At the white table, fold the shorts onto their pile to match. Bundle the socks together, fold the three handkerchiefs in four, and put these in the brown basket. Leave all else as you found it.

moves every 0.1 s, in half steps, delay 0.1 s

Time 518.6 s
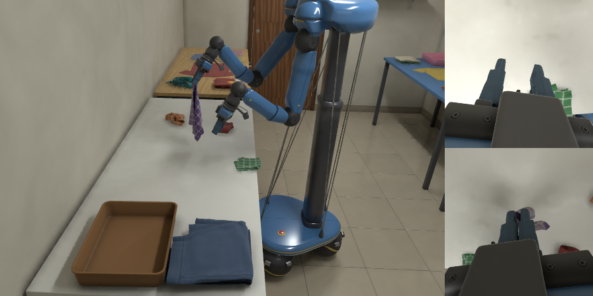C527 R467644723450585484470500595007e550647759 L497681655458591502535514593038e588668675

hold
hold
hold
hold
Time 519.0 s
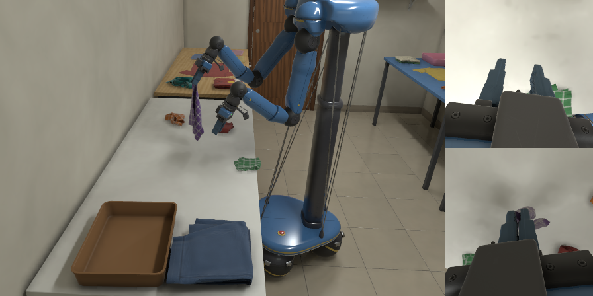C527 R467644723450585484470500595007e550647759 L497681655458591502535514593038e588668675

hold
hold
hold
hold
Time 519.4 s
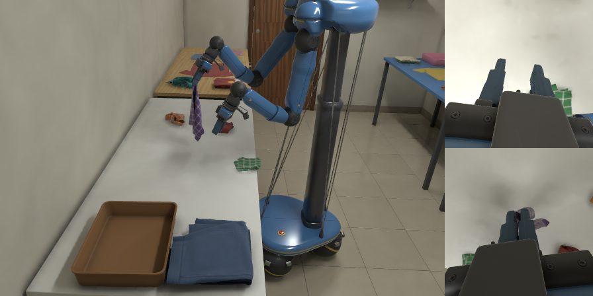C527 R467644723450585484470500595007e550647759 L497681655458591502535514593038e588668675

hold
hold
hold
hold
hold
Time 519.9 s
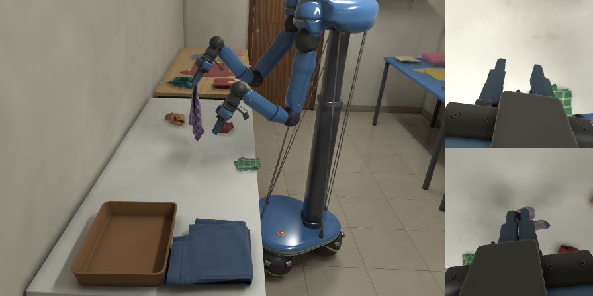C527 R467644723450585484470500595007e550647759 L497681655458591502535514593038e588668675

hold
hold
hold
L499500503
L491502518506506504500
